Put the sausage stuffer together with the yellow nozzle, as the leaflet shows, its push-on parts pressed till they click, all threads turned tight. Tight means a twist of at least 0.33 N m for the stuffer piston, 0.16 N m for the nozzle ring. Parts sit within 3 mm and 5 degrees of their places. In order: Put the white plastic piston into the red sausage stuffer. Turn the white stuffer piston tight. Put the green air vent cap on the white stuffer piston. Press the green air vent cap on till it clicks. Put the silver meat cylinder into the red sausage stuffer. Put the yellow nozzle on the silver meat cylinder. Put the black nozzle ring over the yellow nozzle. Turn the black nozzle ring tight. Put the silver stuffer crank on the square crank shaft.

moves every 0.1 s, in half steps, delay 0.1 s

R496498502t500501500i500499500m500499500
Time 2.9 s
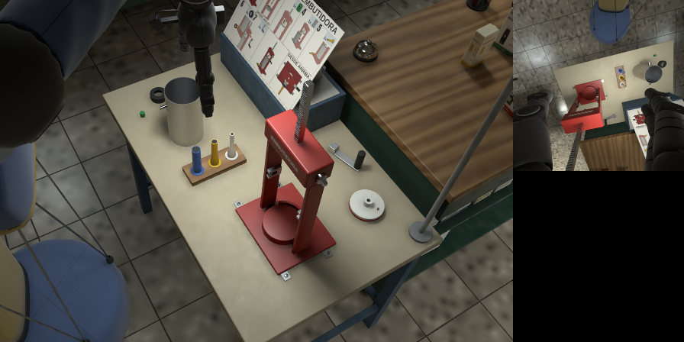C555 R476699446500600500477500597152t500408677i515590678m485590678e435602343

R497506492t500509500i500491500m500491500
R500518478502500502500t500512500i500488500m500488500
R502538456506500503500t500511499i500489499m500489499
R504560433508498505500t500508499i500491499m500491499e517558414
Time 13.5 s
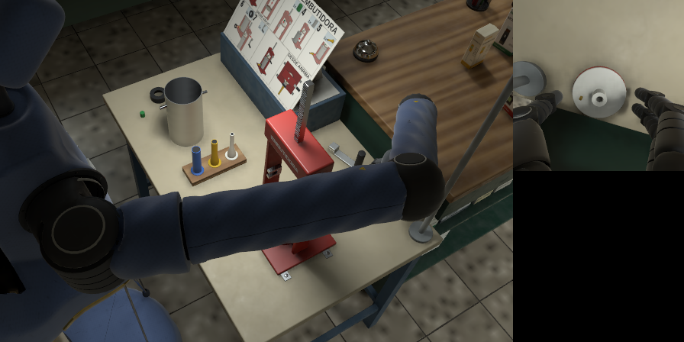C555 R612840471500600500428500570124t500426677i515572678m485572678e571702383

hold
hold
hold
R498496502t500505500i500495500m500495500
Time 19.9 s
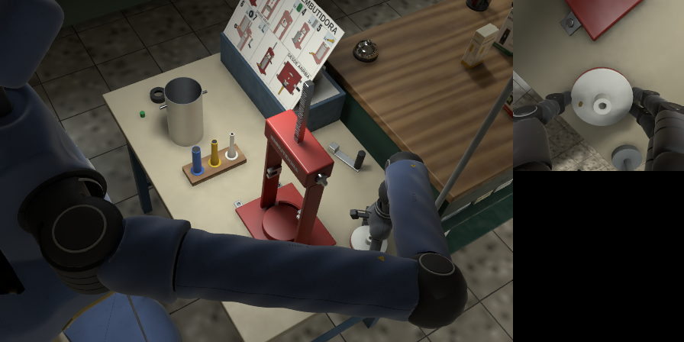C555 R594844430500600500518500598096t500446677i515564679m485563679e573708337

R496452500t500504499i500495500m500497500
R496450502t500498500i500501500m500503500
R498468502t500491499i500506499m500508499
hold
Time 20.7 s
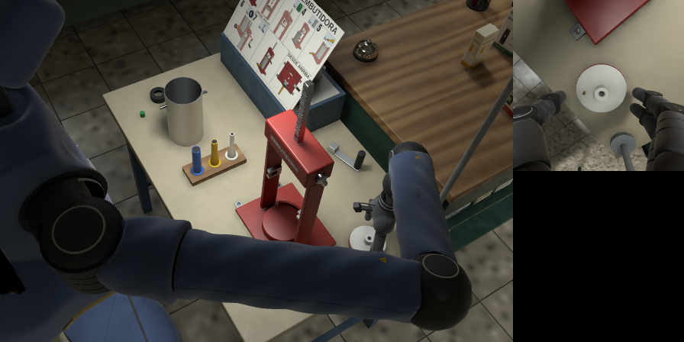C555 R594835430500600500518500598115t500431677i515568678m485568678e572703335

R498496500502502500500t500507500i500497500m500496500
R500488502508508497500t500513500i500489500m500488500e498498474
R504478500518518496500e492496451
R508466497530532497500i500489500m500488500e483500403
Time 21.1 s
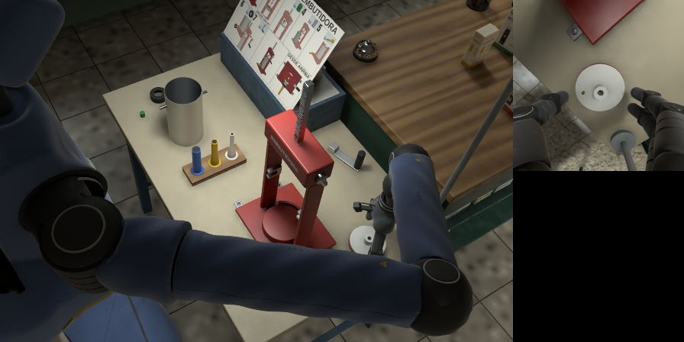C555 R594834431501600504522496597100t500439677i515563678m485562678e572703333

R508458497542542498500t500503500i500489500m500488500e472516370
R510458495550544502500t500503500i500489500m500488500
R505470493553544503500t500505500i500489500m500488500
R503474492555546509500t500507500i500488500m500488500
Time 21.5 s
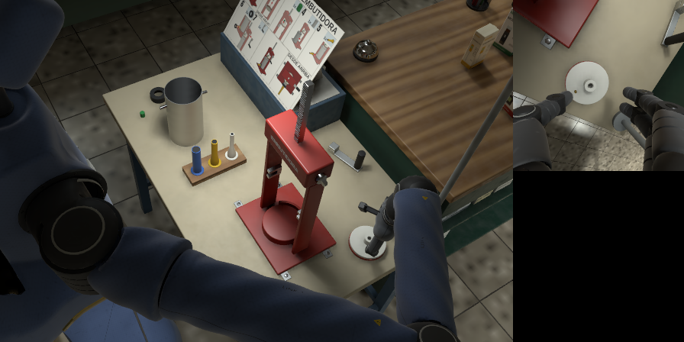C555 R597827430508594533550467580082t500444677i515550678m485548678e566705308

R499478490560546515500t500511500i500488500m500488500
R497484486562544519500t500511500i500488500m500495500e433550377
R493492485564542522500t500512500i500494500m500495500e434544393
R491498487567538526500t500501500i500498500m500498500e442546417
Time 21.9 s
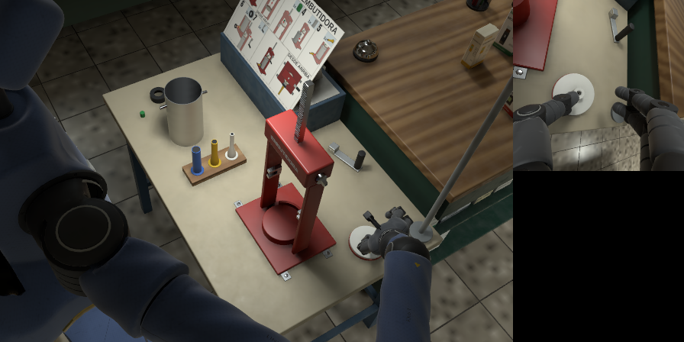C555 R597822430516574566577448539058t500456677i515536679m485537678e552715280

R489502489565532528500t500508498i500492498m500490498e457544444
R487506489563526529500t500505500i500498500m500498500e473542468
R485508493561522529500t500511498i500493498m500494499
R486508495555516527500t500502501i500502501m500503501
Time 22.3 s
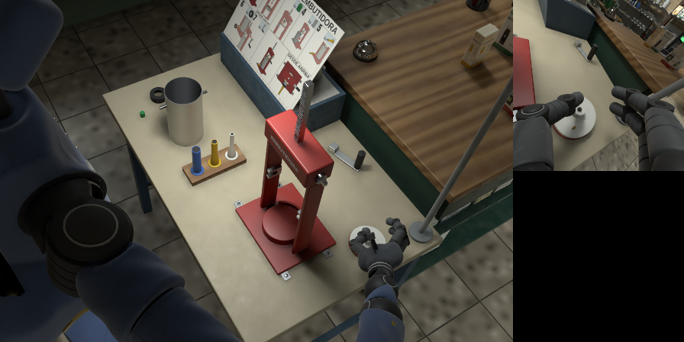C555 R595823428523542588591458496045t500464676i515531678m485531678e543724268

R488508495542510520500i500502500
R490506497527506514500
R494502499514504505500t500499500
hold
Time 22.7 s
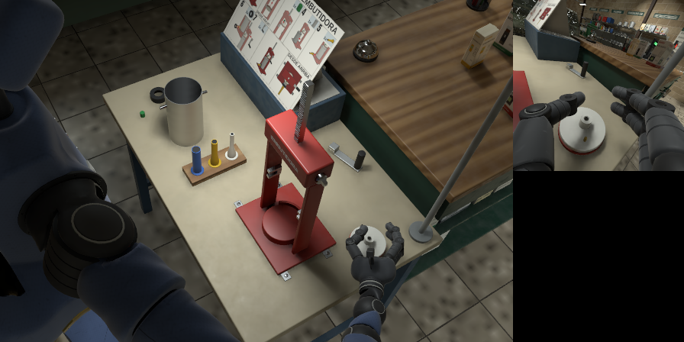C555 R593824428525521595595474481045t500465677i515533678m485533678e542732269

R496498502502500500500
hold
R496512504
R493546513
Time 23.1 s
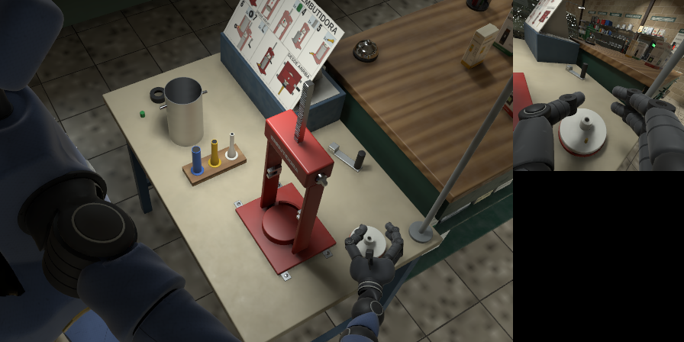C555 R593824428525519595595474480046t500465677i515533678m485533678e543733270

R491572517502500500500e522546548
R493570515e520544546
R497550506500500500500e511532529
R496522500e505516516
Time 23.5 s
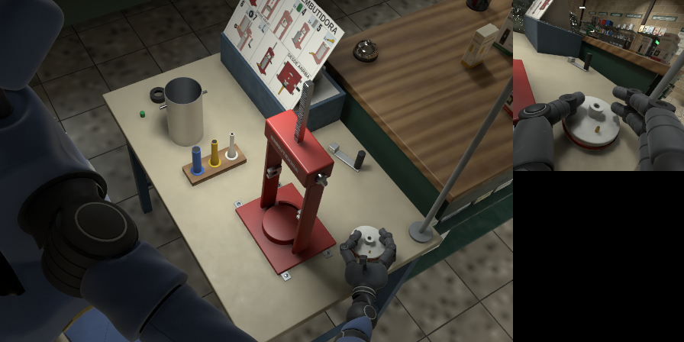C555 R592839431524519595595475481046t500465677i515533678m485533678e546741277

Re500506504
hold
hold
Rt500500501i500503500m500488500
Rt500516501
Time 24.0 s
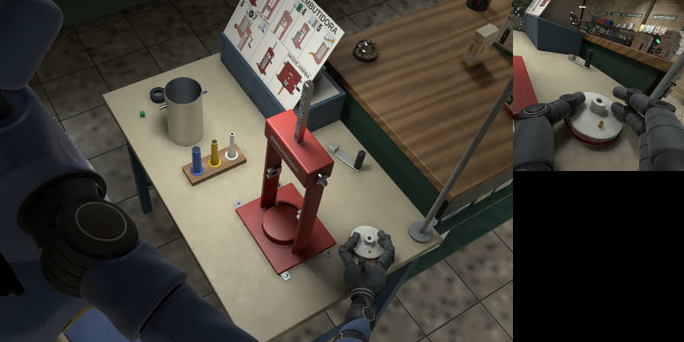C555 R592840431524519595595475481045t500466676i515533678m485533678e547743279

Rt500515501i500503500m500487500
Rt500513500m500491499
Rt500505500m500487499
Rt500504500m500486498
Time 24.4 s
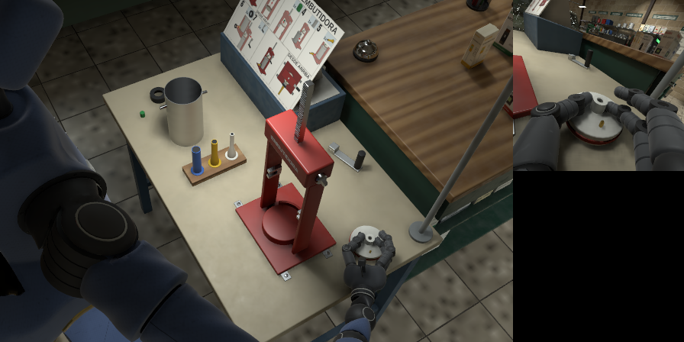C555 R592840431525519595595475481027t500479677i515536678m485522679e547743279

Rt500507499m500485497
Rt500508499m500483495
Rm500482492
hold
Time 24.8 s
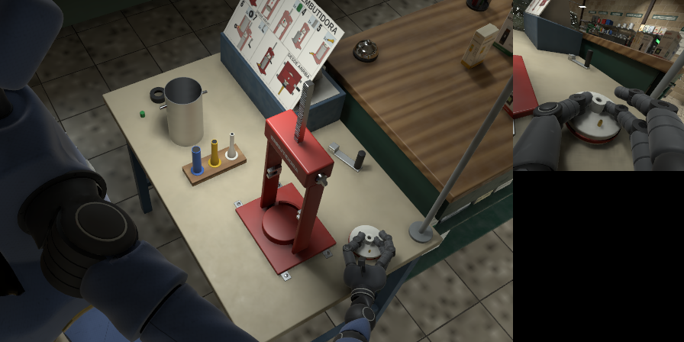C555 R592840431525519595595475480026t500479679i515536678m485519680e547742279

Rm500484493
hold
R498496500
R498478498
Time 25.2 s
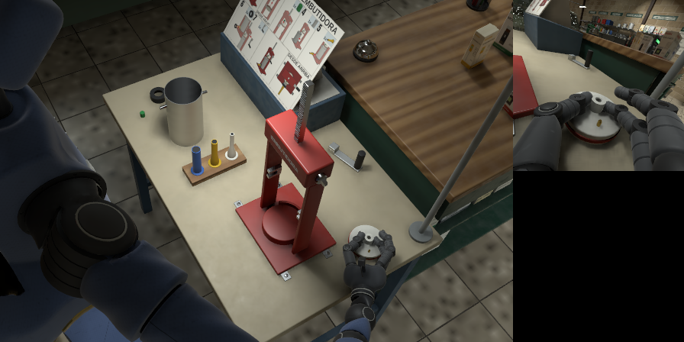C555 R592840431525519595595475481026t500479679i515536678m485518679e547743279

R498454496498502500500
R498430498
R498420500
R498448500e495476484
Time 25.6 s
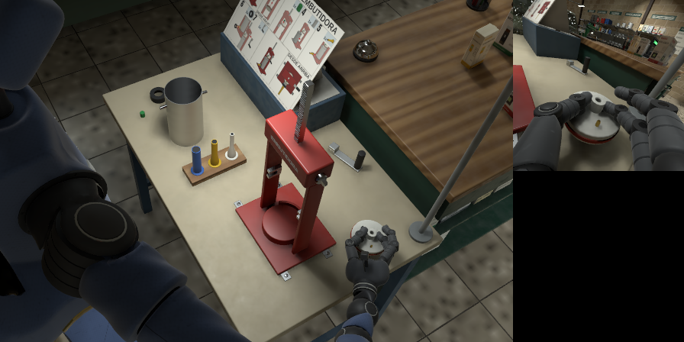C555 R592830430526520595595475480026t500478680i515536678m485518679e545738274

R498480500e502490500
hold
hold
R488492483
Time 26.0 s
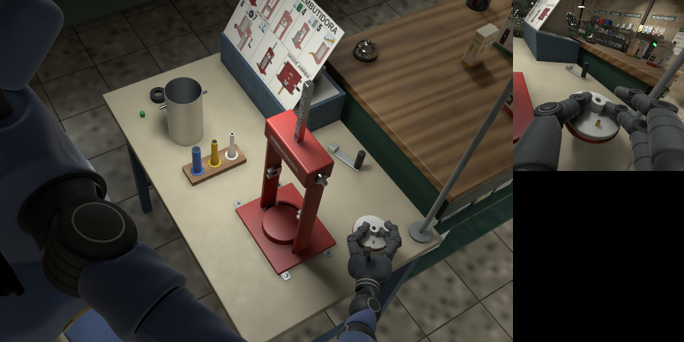C555 R592826430525520595595475480026t500478680i515536678m485518679e544734272

R477486462
R460474437
R447462418
R434448415
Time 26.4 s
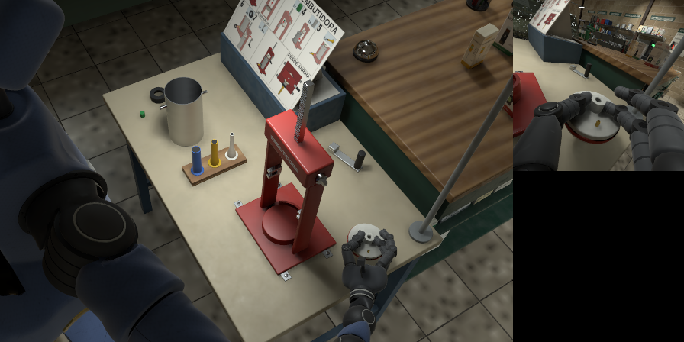C555 R586822420526520595595475480026t500478680i515536678m485518679e539731264

R429434424
R434418436
R445404443
R460398453
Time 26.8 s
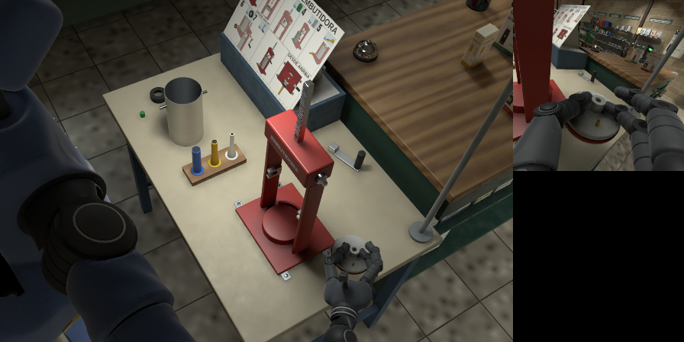C555 R571807404526520594594475479026t500478680i515536678m485517679e522719246

R473398462e418454439
R486418475e436472455
R497442484
R501470494
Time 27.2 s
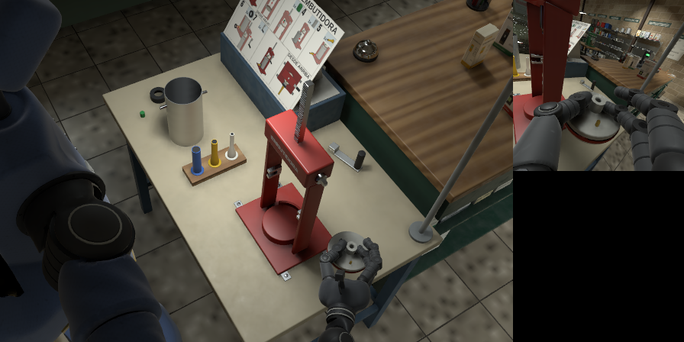C555 R566788396526520594594475479026t500478680i515536678m485517679e504709234

hold
R498496500
hold
hold
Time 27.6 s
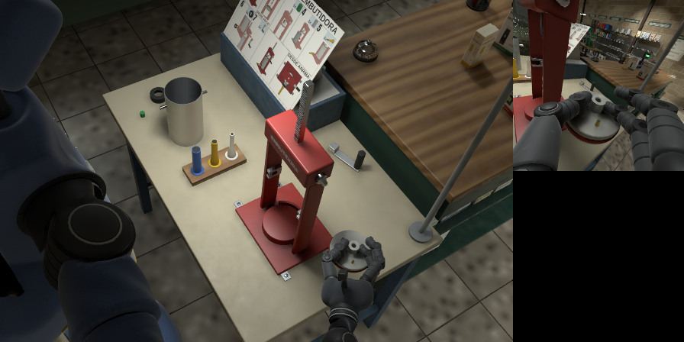C555 R566786396525520595595475480026t500478680i515536678m485517679e502708233

hold
B499501499
B497506496
B494512492
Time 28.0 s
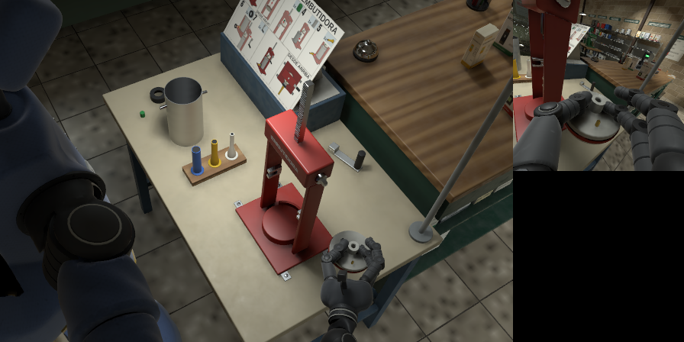C555 R566786395526520595595475480026t500478680i515536678m485517679e501708232

R492492503500500498500 B490519487
B486525483
B483531479
B481537475
